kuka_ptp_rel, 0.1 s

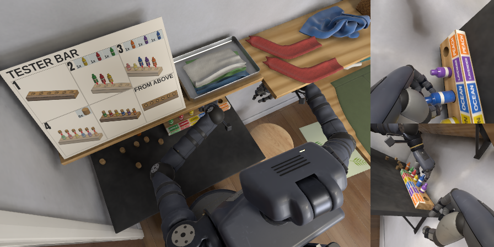R joints 1 52 6 81 118 -74 -73, 470 -386 73, 16 50 -85, 52 69 50, 10, tips 15 29 124, 15 65 125, 6 43 74, -10 40 66, -21 39 60. L joints 50 -1 -70 85 6 -72 4, 572 -127 78, 52 31 -80, -52 85 -1, 12, tips 15 -27 124, 15 -63 125, 7 -45 63, -10 -43 56, -22 -41 51. Torso joints 672. Base. Camera 98 219 1085, 38 -20 -90, -47 -88 0

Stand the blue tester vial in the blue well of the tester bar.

L: PTP_REL {A1 -0.07, A2 0.04, A3 -0.02, A4 -0.03, A5 -0.06, A6 0.10, A7 0.02}
L: GRIP(0.0)
